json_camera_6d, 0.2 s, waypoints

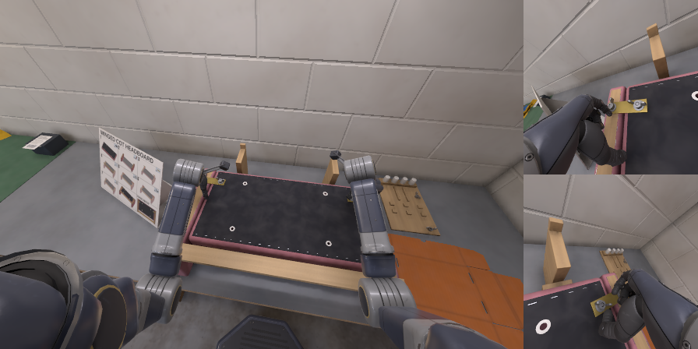R 346 73 715, 0 67 75, 86 -38 34, 18, tips 17 24 106, 17 70 108, 6 44 74, -10 40 66, -21 39 59. L -223 51 752, 1 66 75, 38 69 -62, 47, tips 15 -3 125, 17 -86 126, 6 -44 74, -10 -40 66, -21 -39 59. Base. Camera 768, 0 -67 -75
{"right": {"position": [0.346, 0.073, 0.715], "rotation": [-0.514, -0.640, 0.571, 0.858, -0.383, 0.343], "gripper": 0.018, "thumb": [0.017, 0.024, 0.106], "index": [0.017, 0.070, 0.108], "middle": [0.006, 0.044, 0.074], "ring": [-0.010, 0.040, 0.066], "little": [-0.021, 0.039, 0.059]}, "left": {"position": [-0.223, 0.051, 0.752], "rotation": [0.926, -0.286, 0.248, 0.378, 0.690, -0.617], "gripper": 0.047, "thumb": [0.015, -0.003, 0.125], "index": [0.017, -0.086, 0.126], "middle": [0.006, -0.044, 0.074], "ring": [-0.010, -0.040, 0.066], "little": [-0.021, -0.039, 0.059]}, "base": [0.000, 0.000, 0.000]}

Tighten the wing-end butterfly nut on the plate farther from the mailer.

{"right": {"position": [0.345, 0.072, 0.715], "rotation": [-0.510, -0.642, 0.572, 0.860, -0.380, 0.340], "gripper": 0.017, "thumb": [0.018, 0.025, 0.106], "index": [0.017, 0.070, 0.107], "middle": [0.006, 0.044, 0.073], "ring": [-0.010, 0.040, 0.066], "little": [-0.021, 0.039, 0.059]}, "left": {"position": [-0.234, 0.041, 0.761], "rotation": [0.935, -0.268, 0.234, 0.356, 0.697, -0.623], "gripper": 0.048, "thumb": [0.015, -0.003, 0.125], "index": [0.015, -0.087, 0.126], "middle": [0.007, -0.044, 0.073], "ring": [-0.010, -0.041, 0.066], "little": [-0.021, -0.039, 0.059]}, "base": [0.000, -0.001, 0.000]}
